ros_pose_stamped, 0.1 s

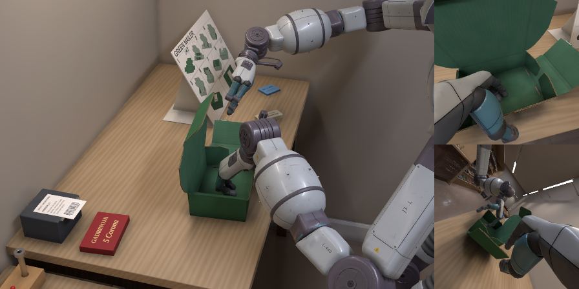R 684 -212 131, 29 44 -85, -9 90 43, 15, tips 21 33 153, 23 83 155, 9 54 92. L 571 53 42, -31 -38 -87, -92 -10 37, 78, tips 21 -8 153, 30 -108 154, 7 -104 153. Base. Camera 326 1342 1028, 21 -81 -54, -97 -26 1
right_pose: {position: {x: 0.6844, y: -0.2117, z: 0.1310}, orientation: {x: -0.012, y: 0.962, z: 0.227, w: 0.151}}
right_gripper: {position: 0.0151}
right_thumb: {thumb_x: 0.0207, thumb_y: 0.0331, thumb_z: 0.1528}
right_index: {index_x: 0.0229, index_y: 0.0829, index_z: 0.1551}
right_middle: {middle_x: 0.0090, middle_y: 0.0543, middle_z: 0.0924}
left_pose: {position: {x: 0.5708, y: 0.0528, z: 0.0420}, orientation: {x: 0.741, y: -0.621, z: 0.004, w: 0.255}}
left_gripper: {position: 0.0780}
left_thumb: {thumb_x: 0.0214, thumb_y: -0.0077, thumb_z: 0.1532}
left_index: {index_x: 0.0302, index_y: -0.1077, index_z: 0.1543}
left_middle: {middle_x: 0.0067, middle_y: -0.1045, middle_z: 0.1532}
base: {forward: 0.0000, left: 0.0000, turn_left: 0.000}

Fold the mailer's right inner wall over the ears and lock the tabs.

right_pose: {position: {x: 0.6860, y: -0.2145, z: 0.0965}, orientation: {x: 0.008, y: 0.937, z: 0.319, w: 0.145}}
right_thumb: {thumb_x: 0.0208, thumb_y: 0.0329, thumb_z: 0.1520}
right_index: {index_x: 0.0228, index_y: 0.0829, index_z: 0.1551}
right_middle: {middle_x: 0.0089, middle_y: 0.0542, middle_z: 0.0924}
left_pose: {position: {x: 0.5665, y: 0.0521, z: 0.0325}, orientation: {x: 0.741, y: -0.616, z: -0.009, w: 0.268}}
left_gripper: {position: 0.0836}
left_thumb: {thumb_x: 0.0214, thumb_y: -0.0078, thumb_z: 0.1532}
left_index: {index_x: 0.0302, index_y: -0.1079, index_z: 0.1543}
left_middle: {middle_x: 0.0031, middle_y: -0.1149, middle_z: 0.1568}
base: {forward: 0.0000, left: -0.0001, turn_left: 0.000}
